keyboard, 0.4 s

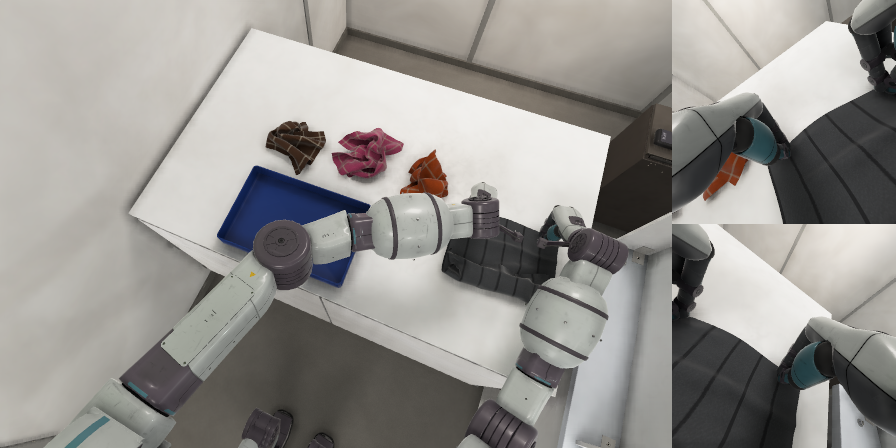R 543 1021 349, 0 100 -1, 33 1 94, 0, tips 19 53 153, 26 64 155, 9 56 79. L 353 1020 415, -1 100 -1, -37 -1 -93, 0, tips 20 -54 153, 25 -66 155, 8 -56 79. Base. Camera 1847, -4 93 36, 100 4 0

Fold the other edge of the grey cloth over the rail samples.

R> a1 s1 z10 thumb -5 -58 19 index -10 60 23 middle 0 1 12 L> r1 s1 z9 thumb -4 58 19 index -10 -59 22 middle 0 -1 11
